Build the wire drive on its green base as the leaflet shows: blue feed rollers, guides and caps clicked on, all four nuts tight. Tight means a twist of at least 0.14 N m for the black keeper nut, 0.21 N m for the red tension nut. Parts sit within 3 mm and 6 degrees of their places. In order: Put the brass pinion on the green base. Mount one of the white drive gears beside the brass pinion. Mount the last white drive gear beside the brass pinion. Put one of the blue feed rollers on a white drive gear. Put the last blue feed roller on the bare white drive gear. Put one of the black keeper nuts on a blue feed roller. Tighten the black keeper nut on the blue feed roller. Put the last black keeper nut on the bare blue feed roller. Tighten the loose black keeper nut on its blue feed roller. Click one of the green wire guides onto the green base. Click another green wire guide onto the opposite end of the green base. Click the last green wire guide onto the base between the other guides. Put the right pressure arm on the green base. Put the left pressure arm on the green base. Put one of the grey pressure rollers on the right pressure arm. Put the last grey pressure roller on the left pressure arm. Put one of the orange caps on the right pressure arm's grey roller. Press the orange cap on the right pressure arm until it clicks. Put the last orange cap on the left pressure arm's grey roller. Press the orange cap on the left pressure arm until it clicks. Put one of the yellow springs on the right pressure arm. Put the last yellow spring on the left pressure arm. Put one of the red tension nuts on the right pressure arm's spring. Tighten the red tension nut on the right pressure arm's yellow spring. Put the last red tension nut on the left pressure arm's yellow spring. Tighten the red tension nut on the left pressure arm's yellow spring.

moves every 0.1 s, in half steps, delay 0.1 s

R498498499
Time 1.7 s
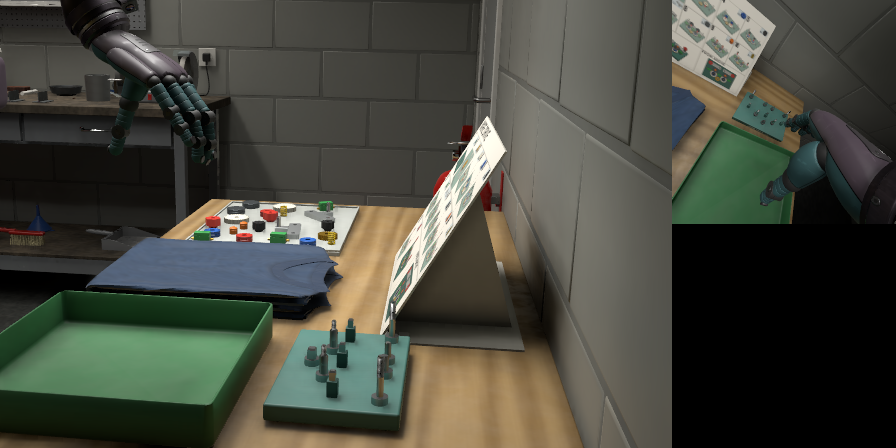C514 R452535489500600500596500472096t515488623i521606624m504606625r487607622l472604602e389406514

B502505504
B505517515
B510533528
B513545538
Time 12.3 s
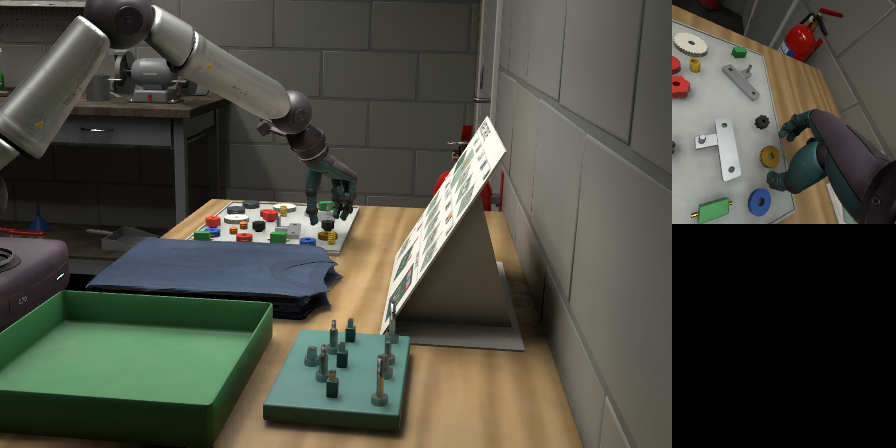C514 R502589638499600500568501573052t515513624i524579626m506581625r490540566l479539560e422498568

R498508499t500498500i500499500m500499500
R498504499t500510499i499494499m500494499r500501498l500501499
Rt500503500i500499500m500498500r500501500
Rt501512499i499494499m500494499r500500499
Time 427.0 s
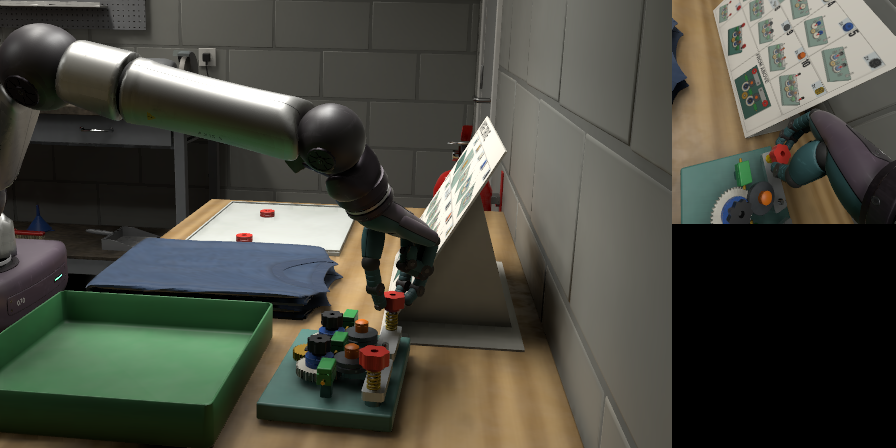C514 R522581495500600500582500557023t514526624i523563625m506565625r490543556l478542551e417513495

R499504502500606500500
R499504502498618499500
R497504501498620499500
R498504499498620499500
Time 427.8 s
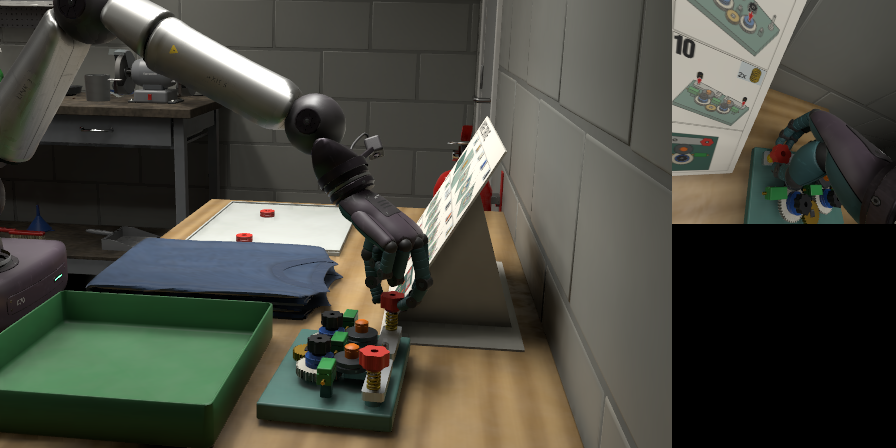C514 R522582495500600502578501437023t514526624i523563625m506565624r490543556l478542551e422495535

R496500498496626500500
R497500501496614500500
R497502501497598501500
R497502501497566501500
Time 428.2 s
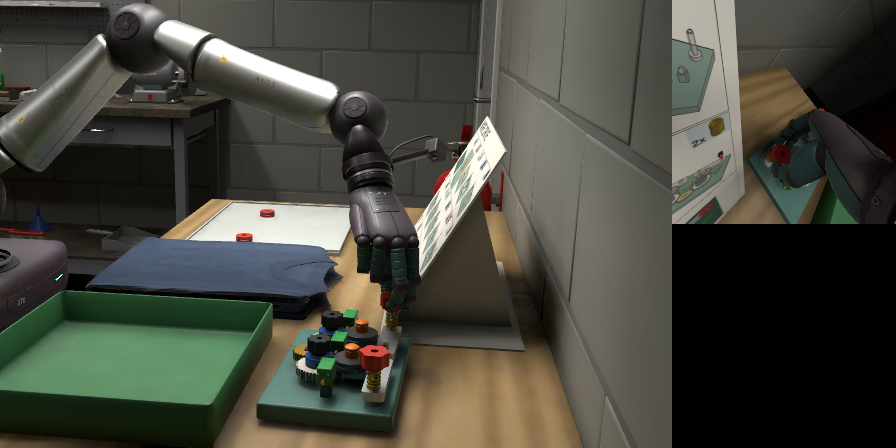C514 R522581495500600500519500402023t514526624i523563625m506565624r490543556l478542551e433505554

hold
hold
hold
hold
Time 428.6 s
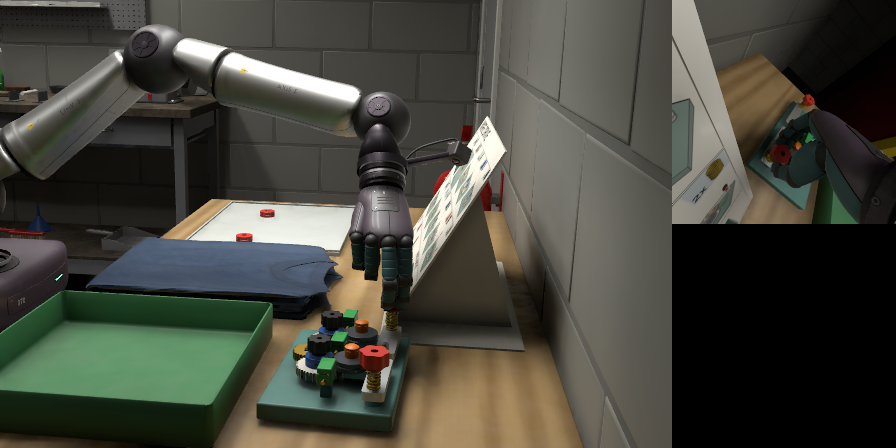C514 R522581495500600499498499400023t514526624i523563625m506565625r490543556l478542551e439512555

R497500503502498501500t502508499i499494499m500498500
R496498505502492501500t500501500i500499500m500499500
R496498505500472500500t500498500i500502500m500502500
R496498505500446500500t500496500i500503500m500503500
R497498503501414498500t500493500i500508500m500507500r500499501l500499501
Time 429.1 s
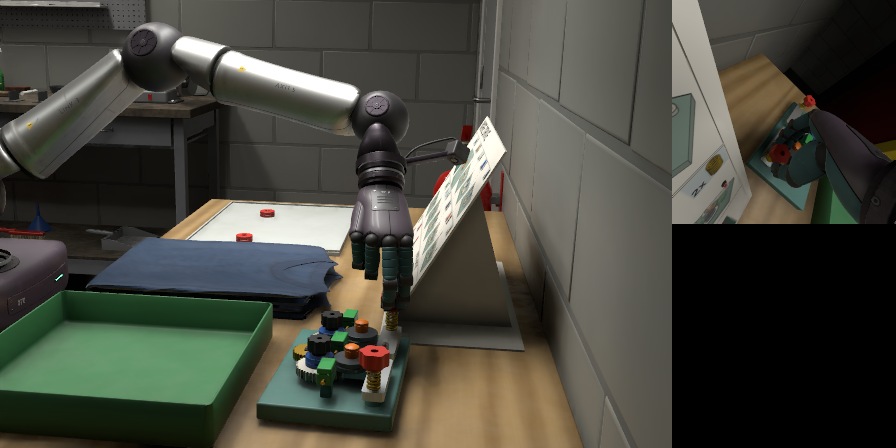C514 R522581495500600500503500400026t514525625i524565626m506566625r490543556l478542551e438511555

R497498501503390499500t500495500i500508500m500507500r500500503
R496498498501376498500t501498500i500506499r500498506l501498505
R496498498501372498500i500502500m500502500r500499504l500499503
R496498500499376497500r500497504l501499506
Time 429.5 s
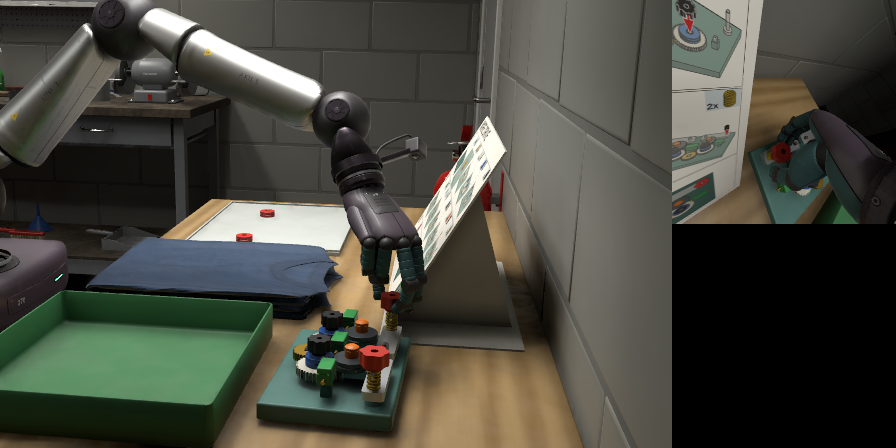C514 R522582495499600501556501417039t514520625i524574626m506574625r490542559l478541553e428499549

R498494499499380497500i500499500m500499500r500498504l500499504
R498492499500380496500l501499504e443512319
R499492497502376496500l500500502
R500490496502380496500r500501501
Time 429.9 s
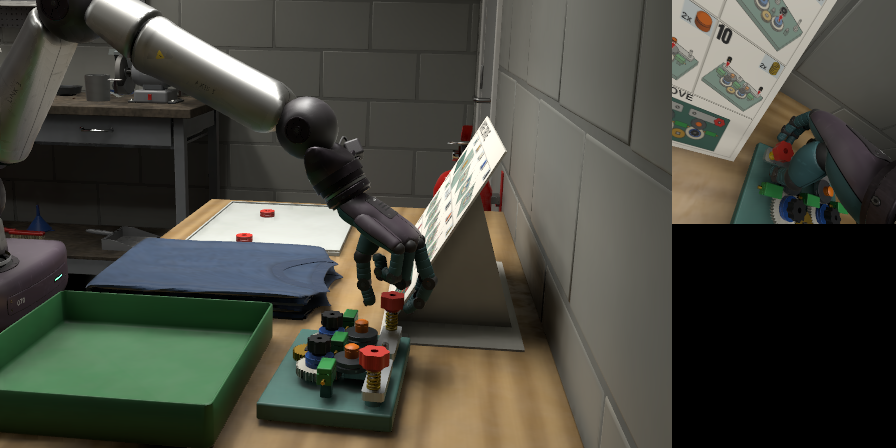C514 R521582496498600500596502473038t515520625i524573625m506573625r490539564l479539559e417494524

R501488494502390495500r500501501
R500490496502416495500
R498494495503450497500
hold
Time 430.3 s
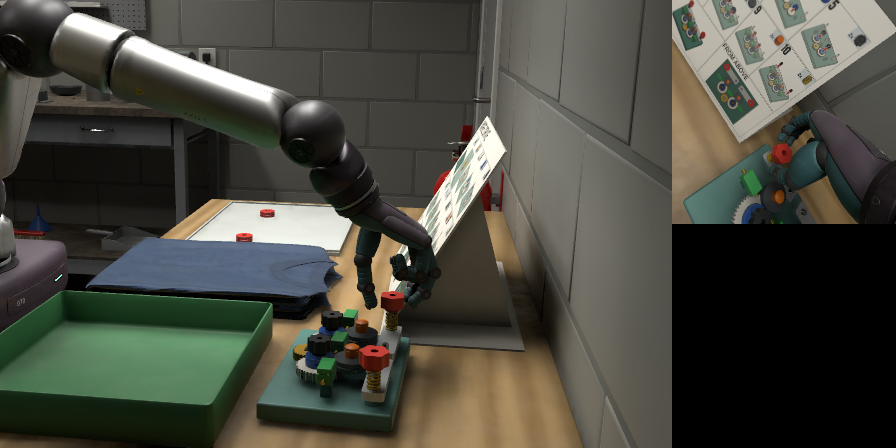C514 R522582495499600499593501536038t515520625i524573625m506573625r490540566l479539560e414505500

hold
R497496501501498498500
R497498501
hold
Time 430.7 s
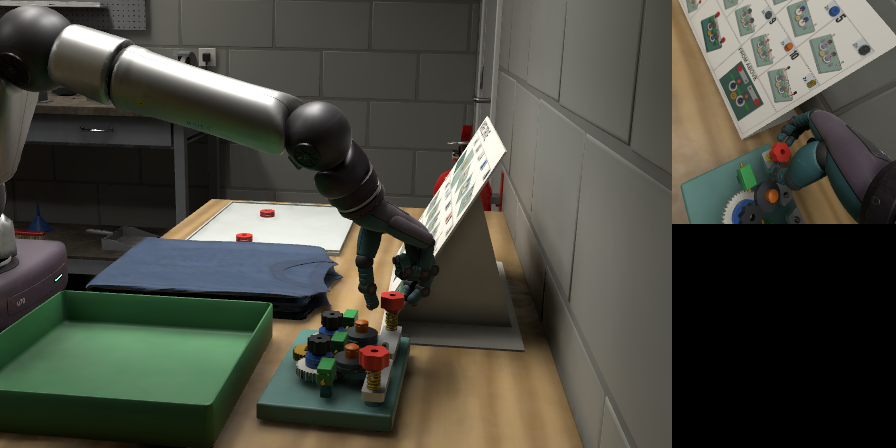C514 R522581495500600500589500545038t515520625i524573625m506573625r490540566l479539560e415508497

Rt500505500i500495500m500495500
R499500502500502500500
Rt500505500
R499498502500504500500t500505500i500495500m500495500
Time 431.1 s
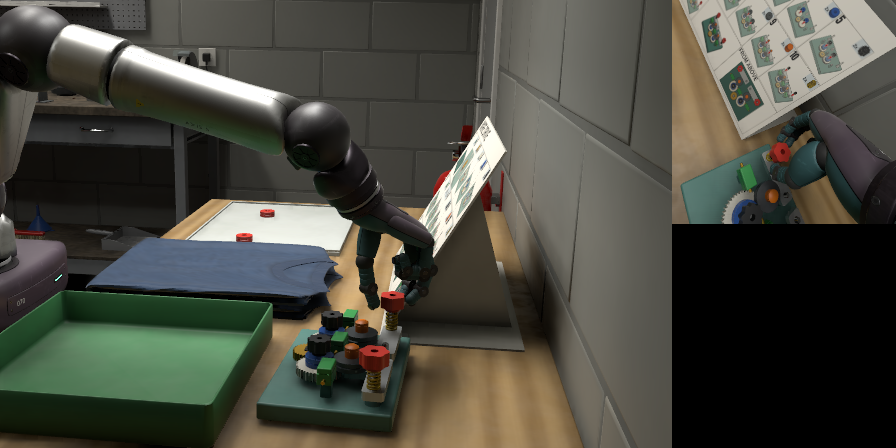C514 R522581495500600500589500545031t515523625i524570625m506570625r490540566l479539560e415508497

R500498500500504500500t500505500
R497498501500508500500t500505500i500495500m501500500
R497498501500512500500t500503499i500499499m500499499
R497498501500530500500t501508498i499497499m500496499r500500498l500500498
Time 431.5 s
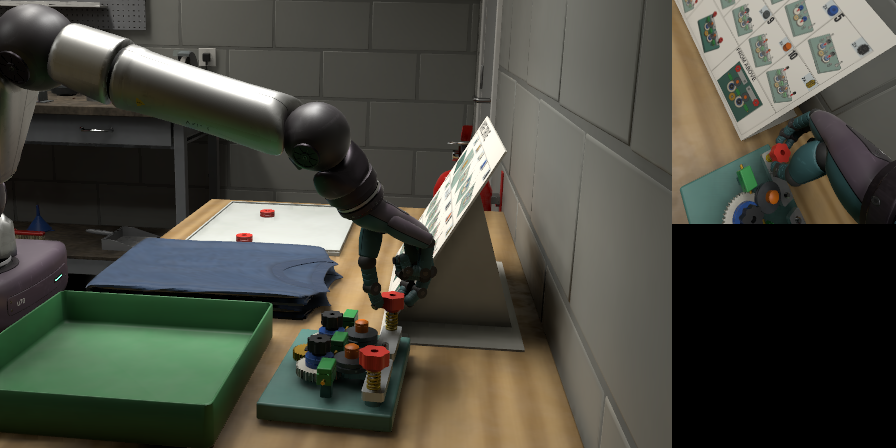C514 R522581495500600500590500543025t515526625i524566626m506567626r490540566l479539560e415507498

R497500501500550500500t501511497i499495499m499493498r500500497
R498500504499580502500t501509498i499496499m500495498l501500497
R497500503499602502500t501510498i499495499m500494498r500500497
R497500503497614501500r500500497l501501498
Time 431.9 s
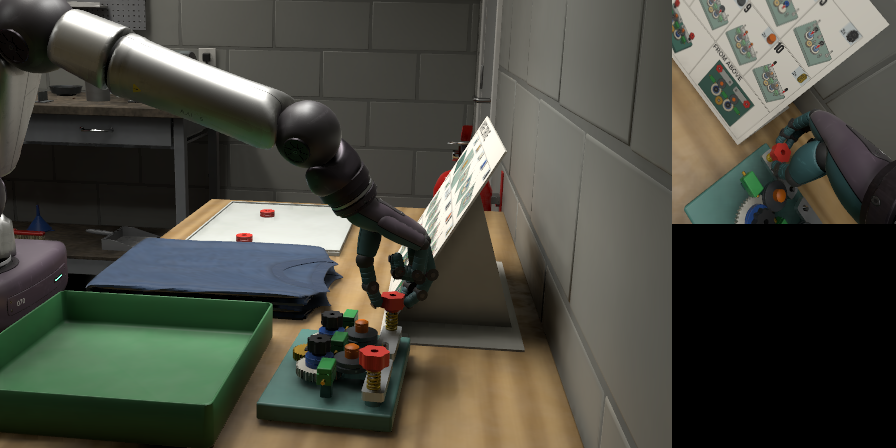C514 R522581495500600501598500518024t515528624i524566625m506567625r490540563l479539557e414501505

R497500501498616499500t503511497m500493498l501500498
R497500501498618499500t503512497i499494499r500500497l500500498
R497498501498622499500l500500498
R499498502497626501500i499493498m499492498r500501497l500500498
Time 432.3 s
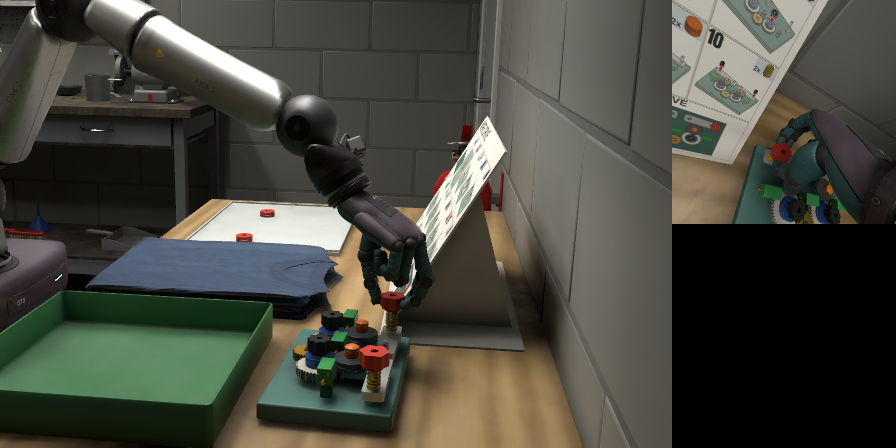C514 R522582495499600501589501454023t515528624i524566625m507567625r491540560l479540555e419494531

R499498502496630500500l500501498
R499498502496624500500
R499498502496612500500t502513497m500493498r499501498l500501498
R497498501497584501500
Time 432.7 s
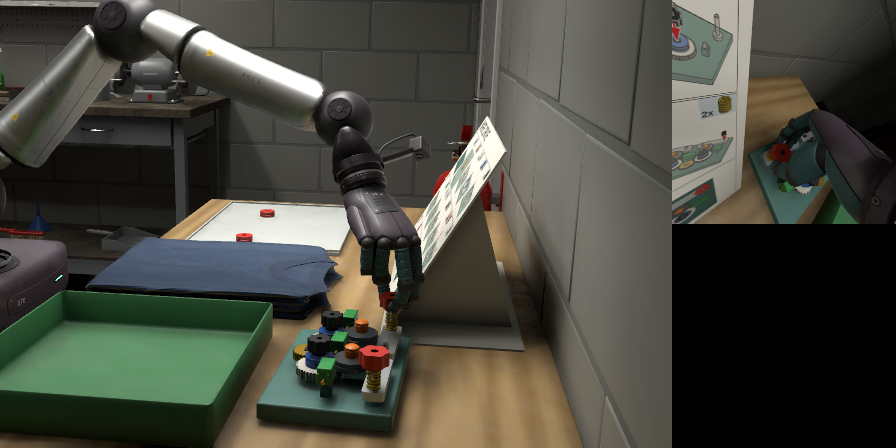C514 R522581495501600501535501406023t515528624i524565625m506567625r491541557l479541552e431503553

R497498503499550502500
Rr500502499l500501499
R497498501
hold
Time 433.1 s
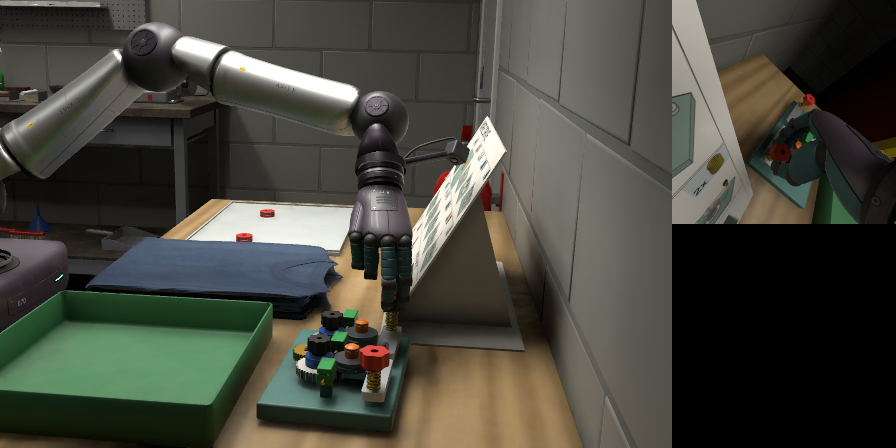C514 R522581495501600500498500400023t515528624i524566625m506567626r490542556l478541551e438512556

hold
R497498501500496500500t501509498i499495499m500494498
R497498501500490500500t500503499i500498499m500498499
R497498501500470500500t500499500i500501500m500501500
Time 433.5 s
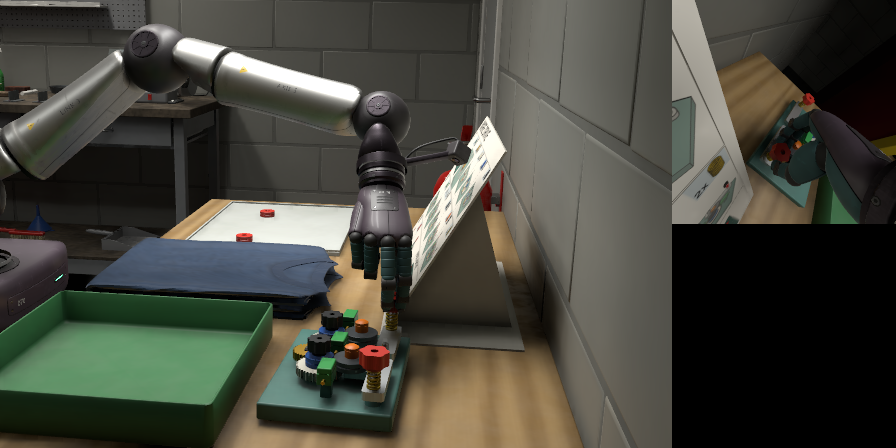C514 R522581495500600500498500400023t515528625i524566625m506567626r490543555l478542550e438512555

R497498501500446500500t500497500i500503500m500503500
R496498498500412500500t500495500i500505500m500505500
R496498498500386500500t499492500i500507500m500507500r500498504l500498504
R495500498500374500500t500494500i500505500m500504500r500499503l500499503
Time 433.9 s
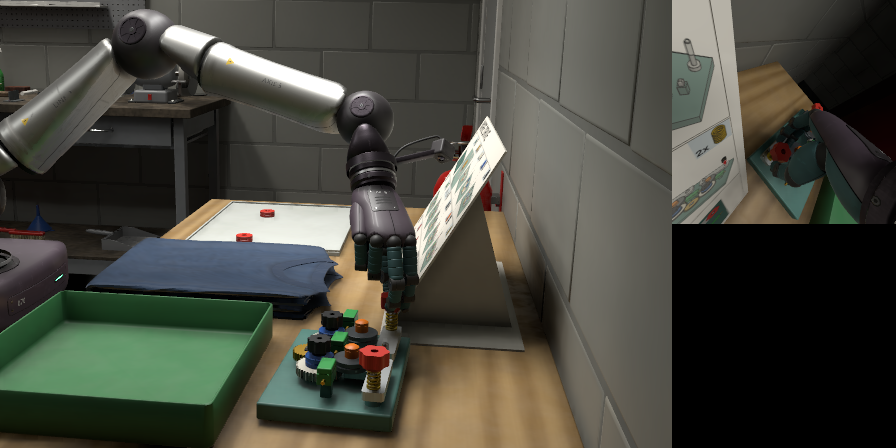C514 R522581496500600500525500403030t516525625i524570625m506570626r490543555l478542550e433506555

R496500498501374498500t500497500i500502500m500501500r500498507l501498506
R496498498501378498500r500499503l500499502
R499496497501380498500i500499500r500497504l501498503
R499494497501382498500r500499503l501499503
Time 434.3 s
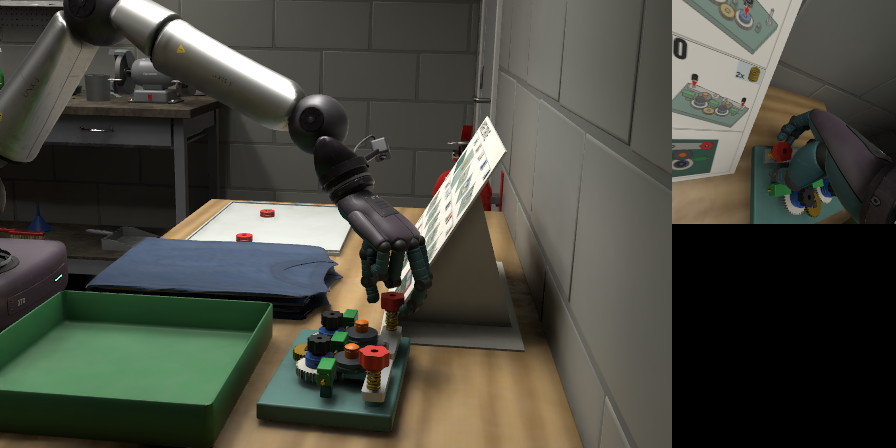C514 R522582496498600500583502444039t515520625i524574625m506574626r490541561l478540556e422495537

R499494497502378496500r500499503e456544318
R498492495502378496500
R499490493504384495500r500500502l500500501
R497490492504402495500r500501501
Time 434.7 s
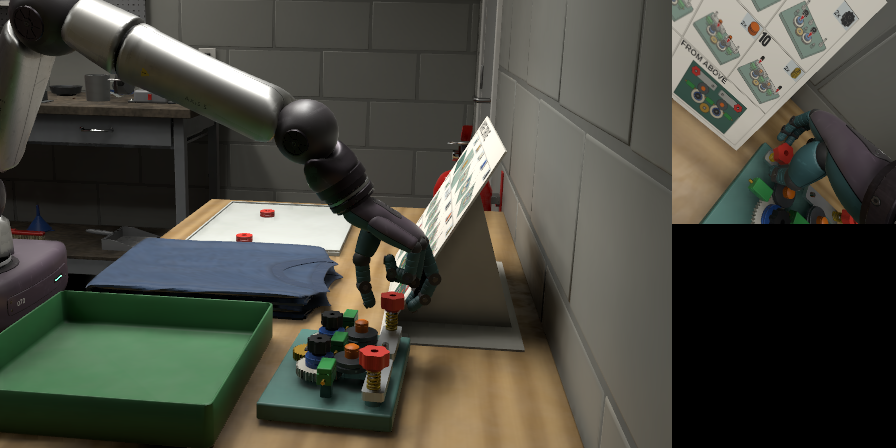C514 R522582496498600499599502511039t515520625i524573625m506574626r490539565l479539559e415499509

R496494494503434497500
hold
R497500501
hold
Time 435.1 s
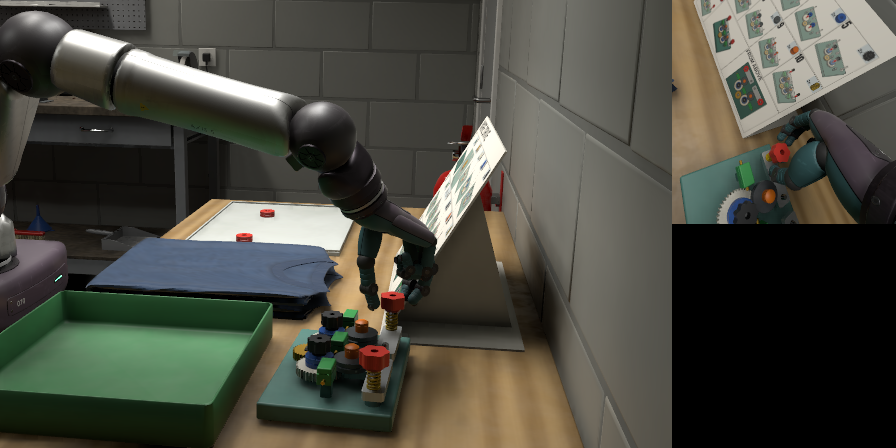C514 R522581495500600499585500553039t515520625i524573625m506574626r490540566l479539559e416510496

hold
hold
hold
Rt500505500i500495500m500494500
R497498501500502500500
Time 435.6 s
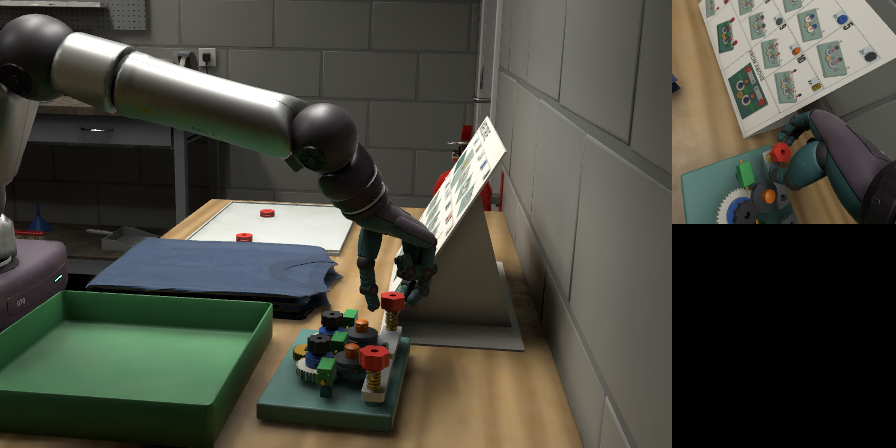C514 R522581495500600500585500553038t515520625i524573625m506574626r490540566l479539559e416510496

R497498501500504500500t500505500i500495500m500494500
R497498501500506500500t500505500i500495500m500494500
R498498499500508500500t500505500i500495500m500494500
R498498499500512500500i500494500m500499499
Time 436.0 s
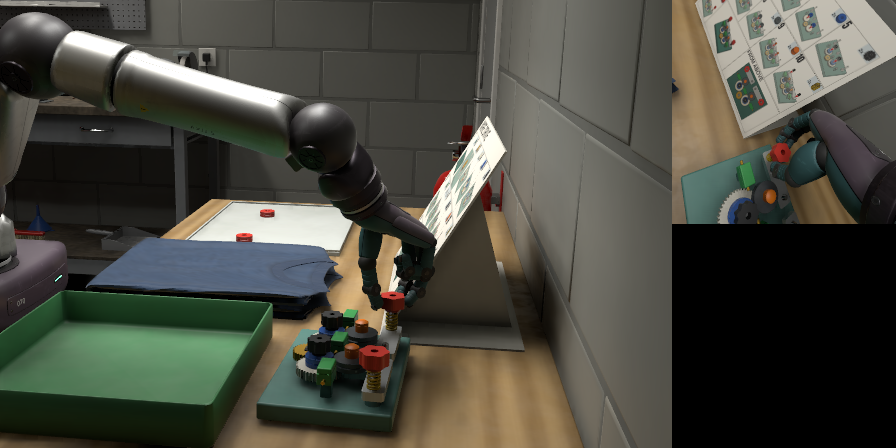C514 R522581495500600500586500552026t515526625i524567626m506567626r490540566l479539559e416510496

R497498501500530500500t500504499i499498499m500497498
R497498501500552500500t500509497i499496498m500494497r500500498l500501498
R498500504500584500500t501509497r500500497l501500497
R498500504500608500500l501500497
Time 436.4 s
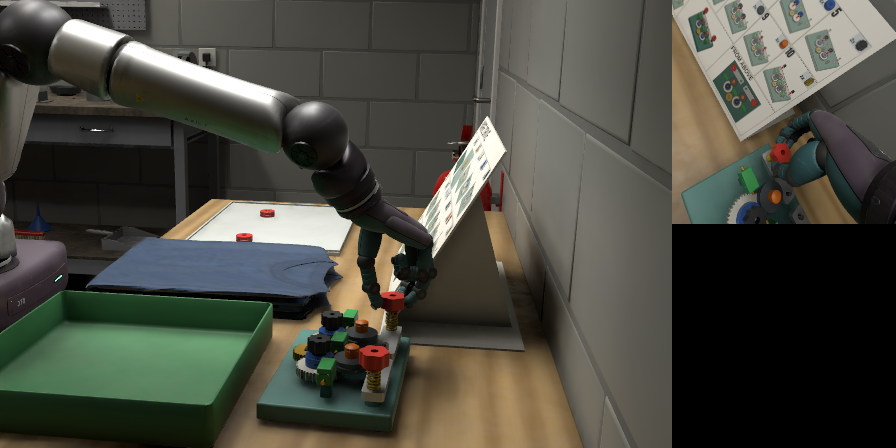C514 R522582495500600500594500533024t515527624i524566625m506567626r490540565l479539558e414506499

R497500503498618499500t502510498r500500497l501501497
R497498501498620499500t502511498i499496499m500493498r500500497l500500498
R497498501498620499500t503512497i499495499l500500498
R497498501498622499500r500500497l500500498
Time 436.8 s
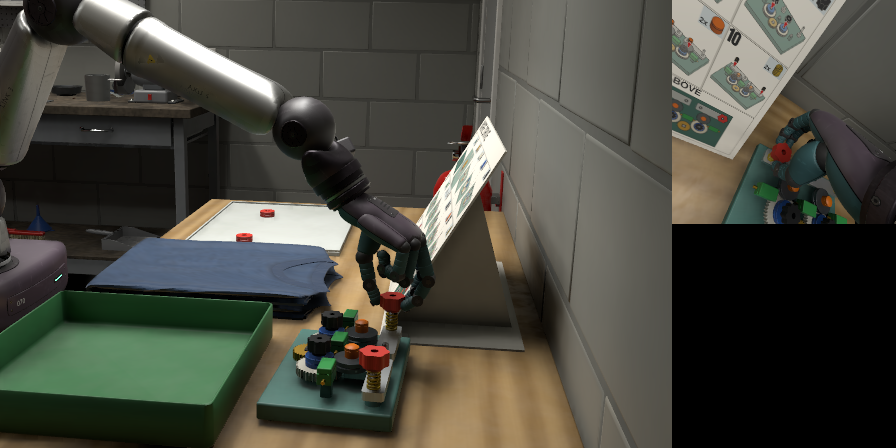C514 R522582495499600501595501467024t515527624i524566625m506567625r491540561l479539555e417495521

R497496501498626499500l500501498
R499496502497630501500m499492497r499501497l500501498
R499496502497630501500
R499496502495620502500
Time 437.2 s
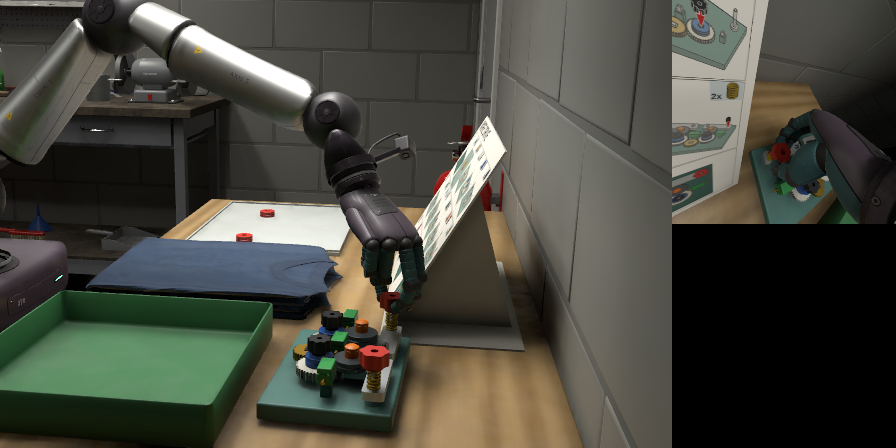C514 R522582495500600502549501413024t516528624i524566625m506566625r490541558l479540552e427498548

R499496502496596500500t500512497m500493498r500501499l500501499
R497496503497558501500
R497496501
Rt501507498i499496499m500494498r500501499l500501499
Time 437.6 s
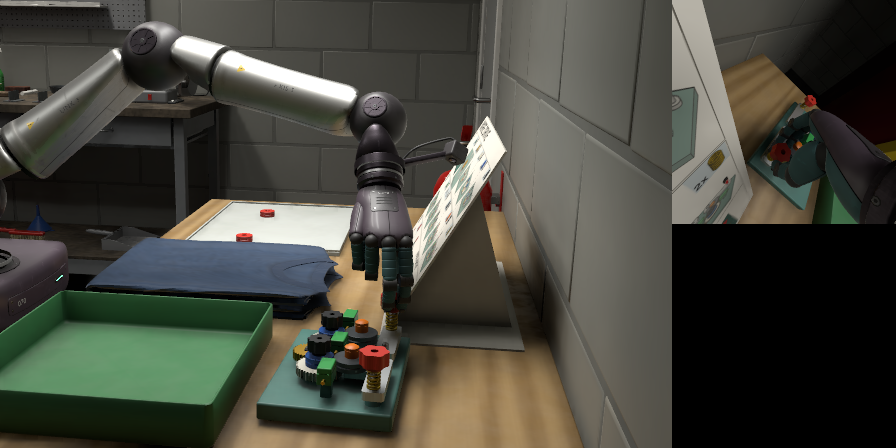C514 R522582495501600500499500400024t515528624i524566625m506567626r490541557l478541551e438511556

Rt501508498i499495498m500493497
Rt501510498i499494499r500501499
R497498501t501509498i499495499m500493498
Rt500504499i500498499m500497499
R497498501500494500500t500499500i500501500m500501500
R497498501500478500500t500497500i500503500m500503500
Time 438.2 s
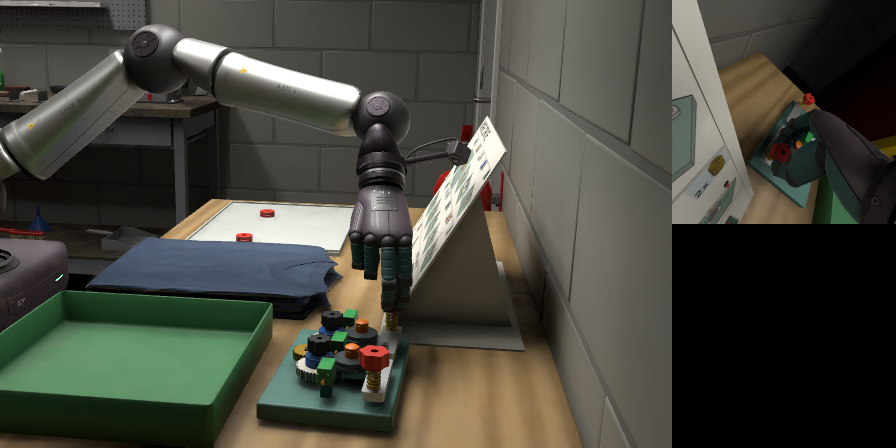C514 R522581495500600500498500400024t515527624i524567625m506567626r490542556l478542551e438512556

R496498500500456500500t500495500i500505500m500505500
R496498498500428500500t500494500i500506500m500506500r500499502l500499501
R496498498500406500500i500504500r500498506l501498505
R496500498500390500500m500502499r500499505l500498504
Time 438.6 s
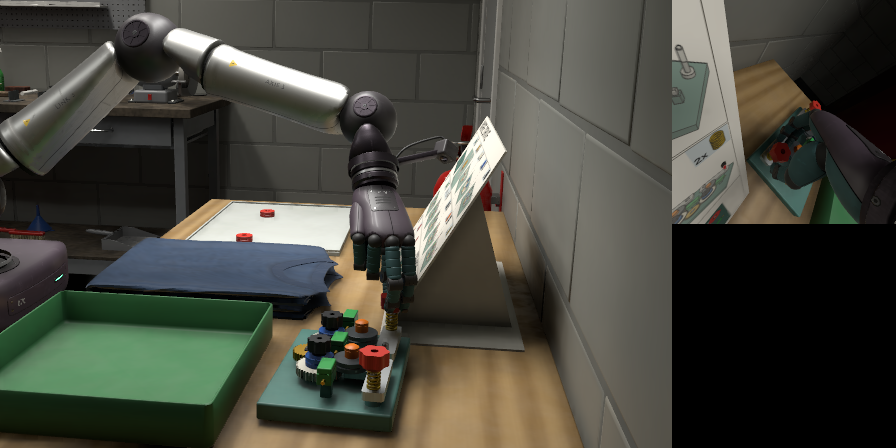C514 R522581496500600500519500402034t515523624i524572625m506572626r490542556l478542551e434507556

R496500498500384500500m500500499r500499503l501498506
R496500498501380498500r500500502
R496498498501380498500r500500502l501499504
R499496497501380498500r500500502
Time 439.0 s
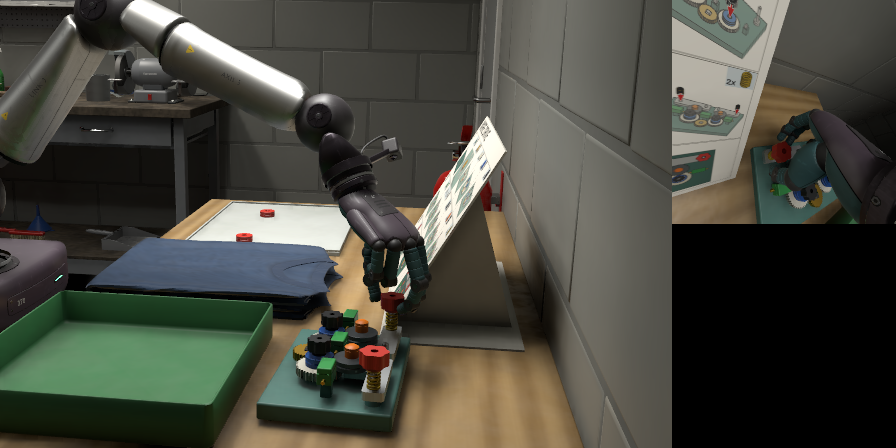C514 R522582496499600500575501434038t515520624i524574625m506574625r490541561l479539557e424496542

R499492497501380498500r500500502e447522314
R500492496502380496500r500500502e460550320
R498490495504380495500r500500502
R498490495504390495500r500500502
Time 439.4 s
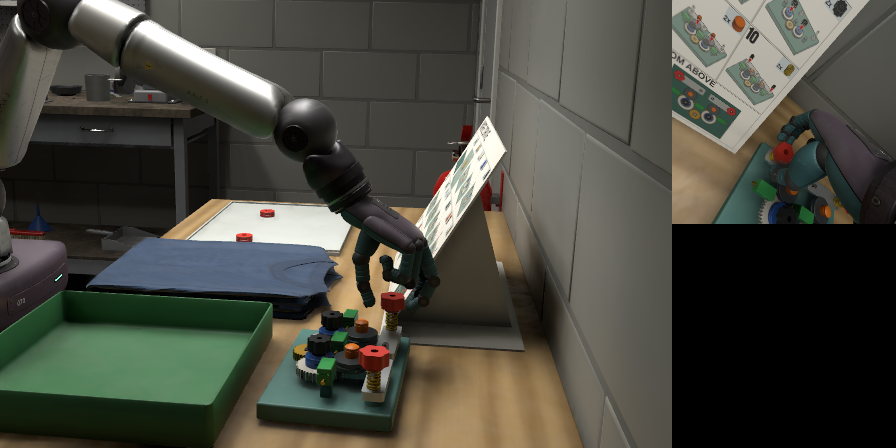C514 R522582496498600499600502497038t515520624i524574625m506574625r490541564l479539559e415497514

R500492496503404497500
R497496497503434497500
R497498497503464499500
hold
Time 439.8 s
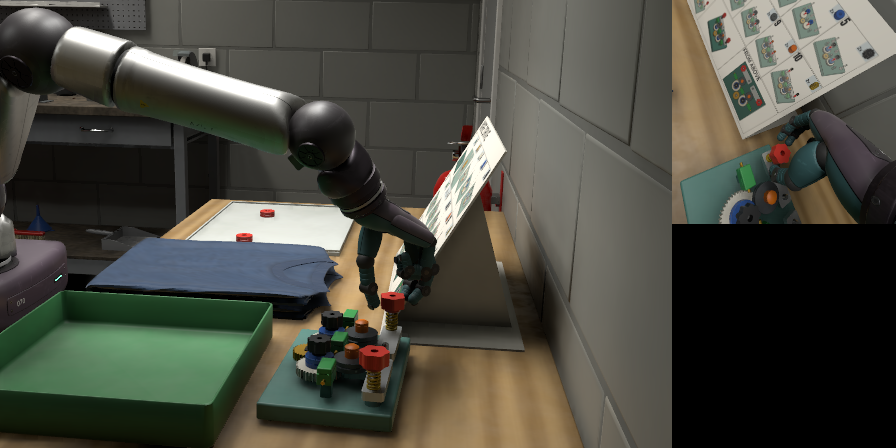C514 R522581495500600499585501552038t515520624i524574625m506574625r490541566l479539559e416510497

hold
R497500501
hold
Rt500504500i500495500m500496500
hold
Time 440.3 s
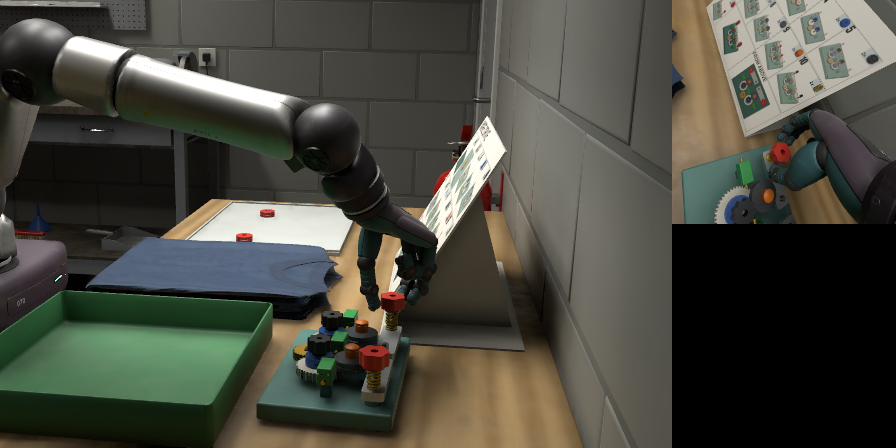C514 R522581495500600500582500557038t515520624i524574625m506574625r490541566l479539559e417511495

R499498502500502500500t500504500i500495500m500496500
R499498502500504500500t500503500i500495500m500496500
R499498502500506500500t500503500i500495500m500496500
R497498501500508500500t499503500i500495500m500496500
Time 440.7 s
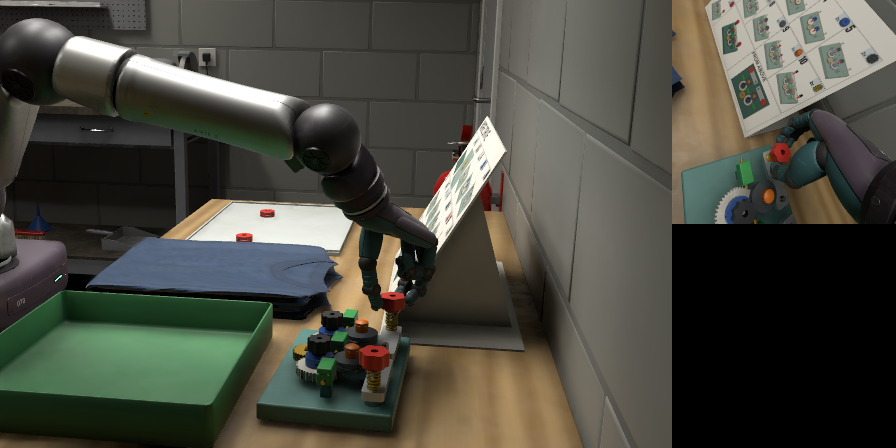C514 R522581495500600500583500556029t516525624i524568625m506569625r490541566l479539559e417511495

R498498499500516500500t499504500i499500500m500495500
R498498499500532500500t500502499i499497499m500499499
R497500501500554500500t501507498i499495498m500497498r500500498l500501499
R497500503500580500500t502512497i499492498m500495498r500500497l501500497
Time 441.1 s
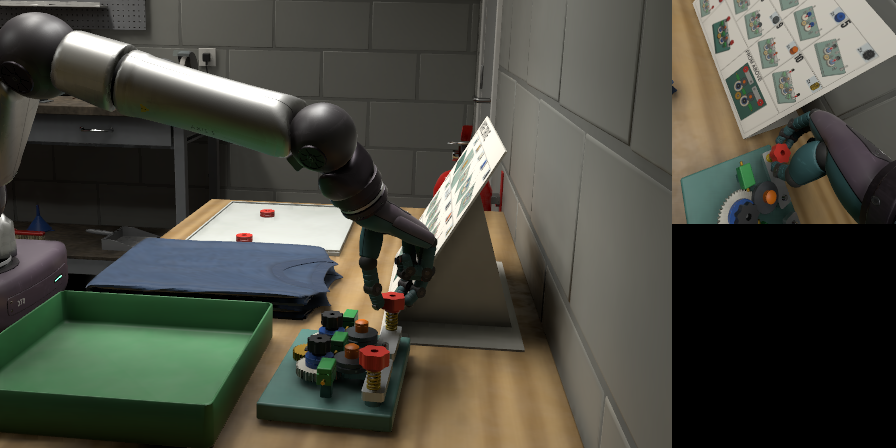C514 R522581495500600500587500548025t515526624i524567626m506566626r490541566l479539559e416509497

R497500503498600499500
R497500503498614499500i499492498r500500497l501500497
R497500501498618499500r500500497l500500497
R497500501500618500500
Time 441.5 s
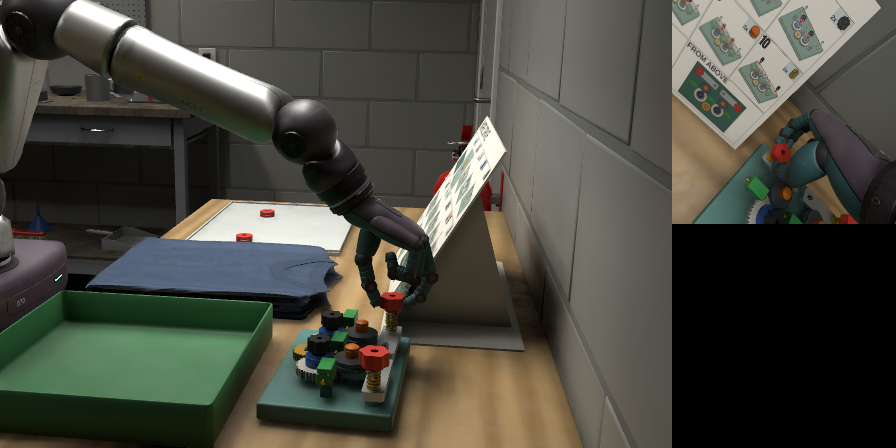C514 R522582495499600500600501498023t514528624i524566625m506566625r490540563l480539556e415497512

R497500501498618499500t503510498i498492498r500500497l500500498
R497498501498618499500
R499498502497620501500r499501497l500501498
R499498502497620501500
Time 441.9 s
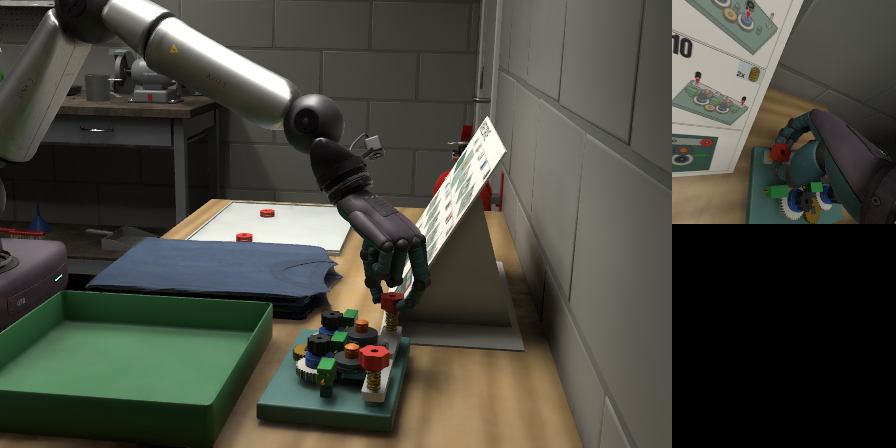C514 R522582495500600502576501435023t515528624i524566625m506566625r491540559l479539554e423495540

R499498502497616503500
R498498504497604501500t502511497r500501498l500501499
R498498504497582501500
R498498504497550501500
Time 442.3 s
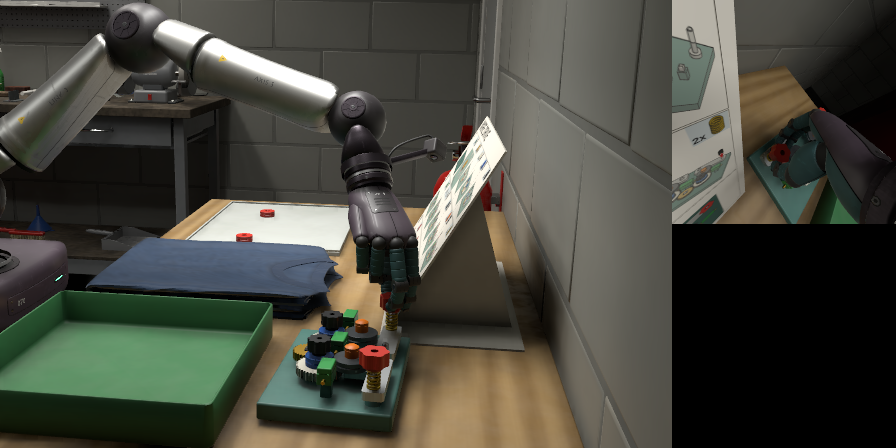C514 R522582495501600501519501402024t515527624i524565625m506566625r490541557l479540552e434507554

hold
Rr500501499l500501500
hold
hold
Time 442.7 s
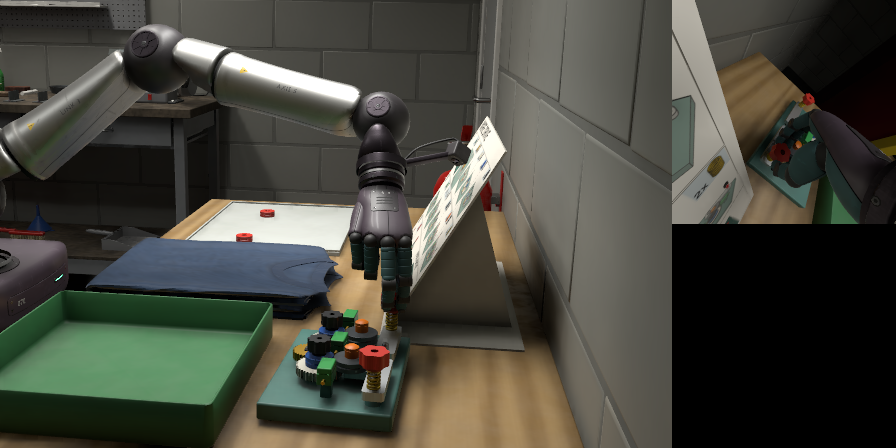C514 R522582495500600499497499400023t515528624i524566626m506566625r490542556l478541551e438512556

R497498501502496501500t501506499i499495499m500497499
R497498501502490501500t500501500i500499500m500499500
R497498501500474500500t500498500i500502500m500502500r500499500
R497498501500452500500t500496500i500504500m500504500
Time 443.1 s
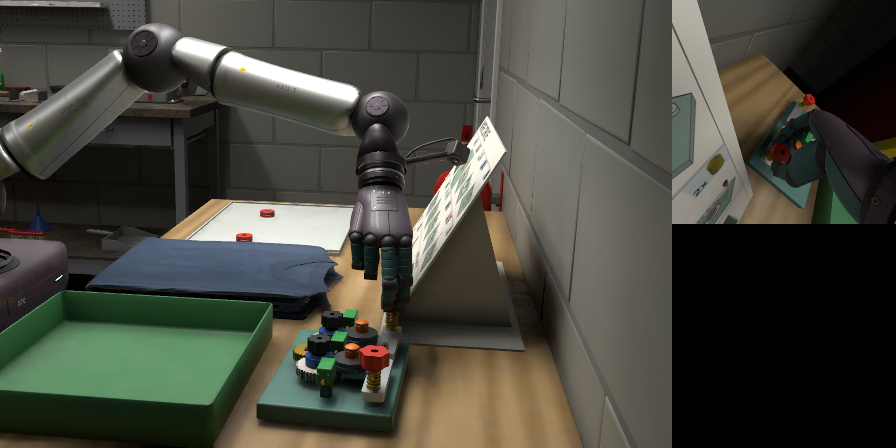C514 R522581495500600500500500400025t515527624i524567626m506567626r490543556l478542551e438512555

R497498501500424500500t500494500i500507500m500507500r500499502l500499501
R497500501500402500500i499506499l500498504
R496500498500390500500t500497500i499503499r500499506l500499504
R496500498500384500500r500499504l501498504
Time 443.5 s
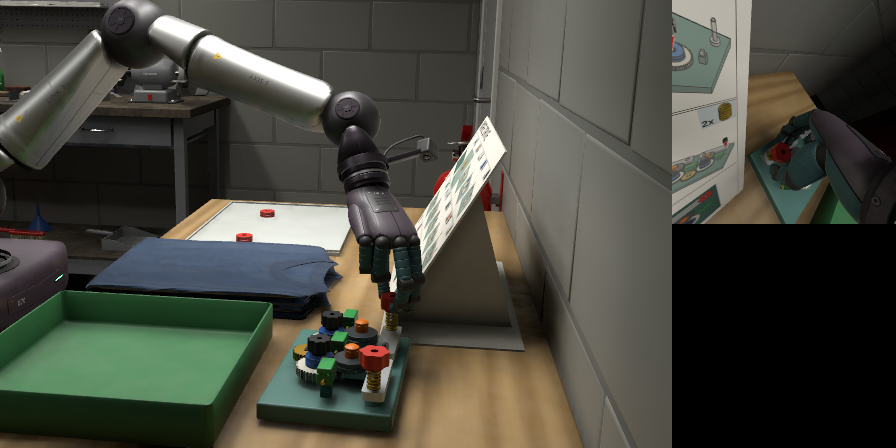C514 R522582496499600500543500410037t515521624i524573625m506574626r490541558l478540553e431503553

R496500498501382498500l501499505
R496498498501382498500r500500502
R497496497501382498500r500500502
R497494497502382496500t500499500m500499499r500500502
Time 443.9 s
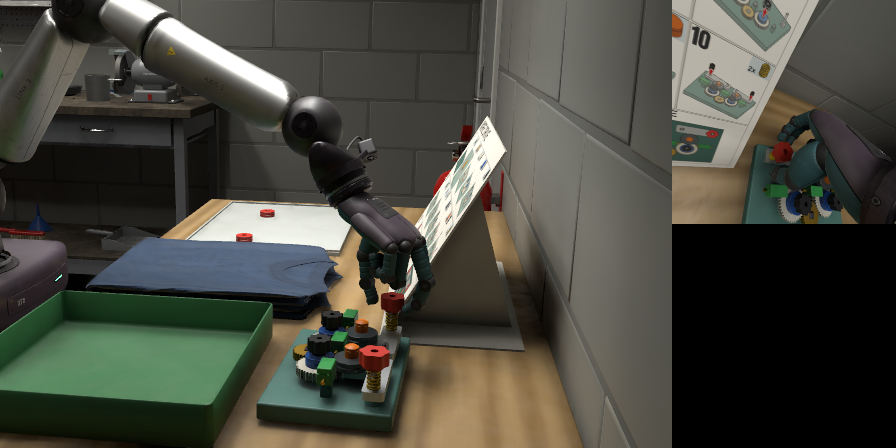C514 R522583496498600500590502457038t515521624i523573625m506574626r490541562l479539559e421494535

R500492496502382496500r500500502
R500492496503384497500r500500502
R500492496503392497500r500500502
R498494495503408497500r500500502
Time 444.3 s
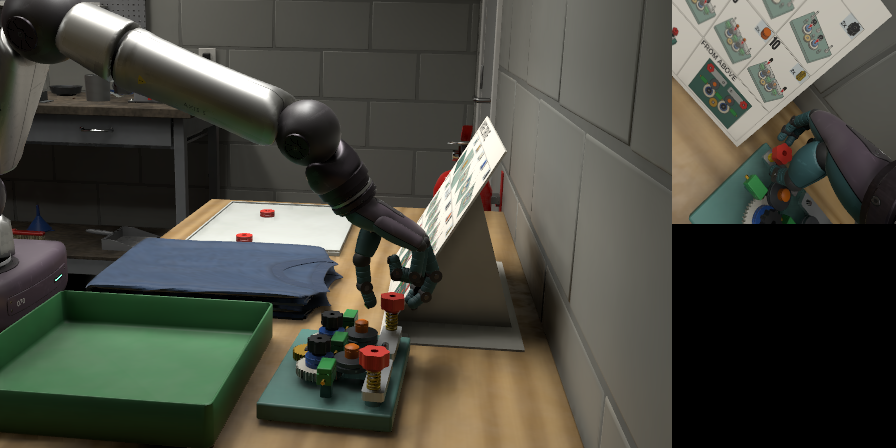C514 R522582496498600499597502523038t515520624i523573625m506573625r490540565l479539559e415500508

R495496496503440497500
hold
R496498498503490499500
R497498501
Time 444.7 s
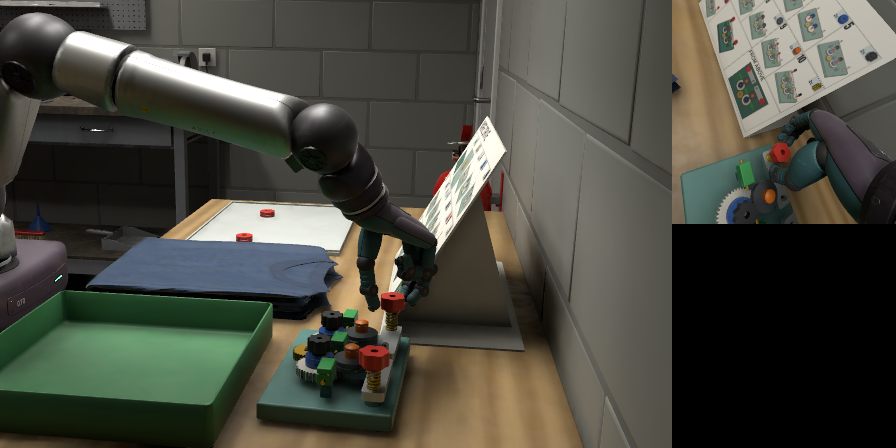C514 R522581495500600500584500554038t515520624i523573625m506573625r490540566l479539559e416510497

hold
hold
Rt500504500i500496500m500496500
R499500502500502500500
R500500500500504500500t500504500
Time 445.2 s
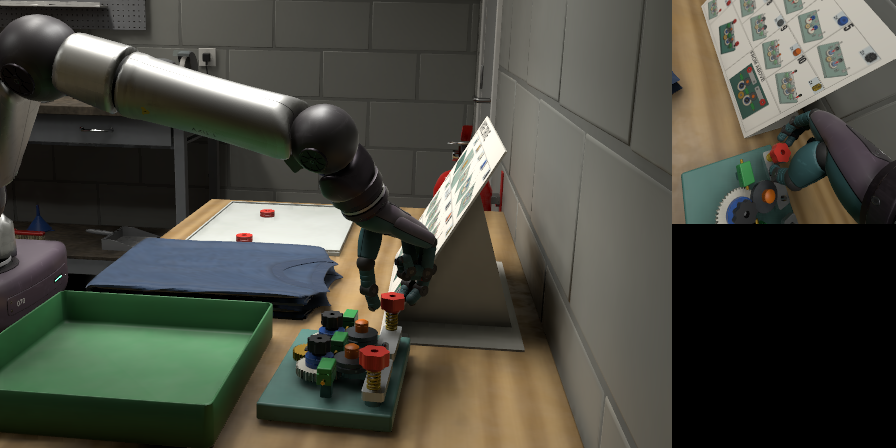C514 R522581495500600500584500555035t515522624i523572625m506571625r490540566l479539559e416510496

R499498502500506500500t500503500i500496500m500496500
R497498501500508500500t500503500e496498498
R497498501500512500500t500503500i500496500m500496500
R498498499500530500500t500503500i500496500m500501500
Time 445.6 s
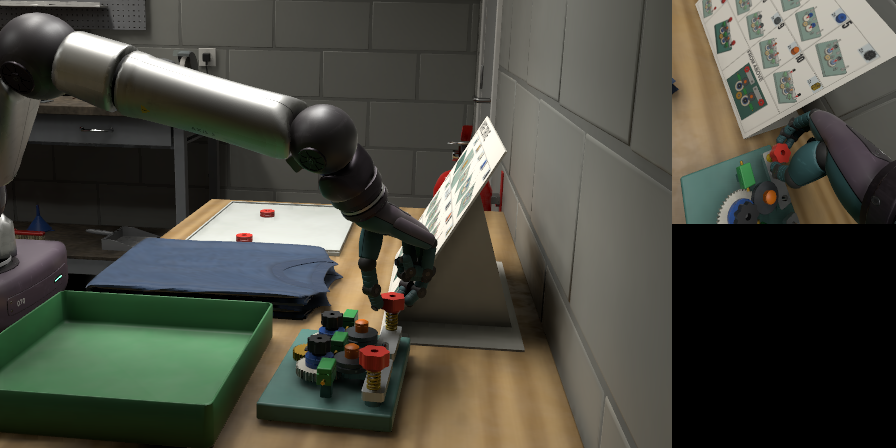C514 R522582495500600501586500552027t515525624i523567625m506568625r490540566l479539559e416510496

R497498501500552500500t500499500i500501500
R497500503497584501500t500504499i500499499m500498499r500500499
R497500503497608501500t501506498i499498499m500496499r500500497l500501498
R499498502498620499500t500506499l501500497
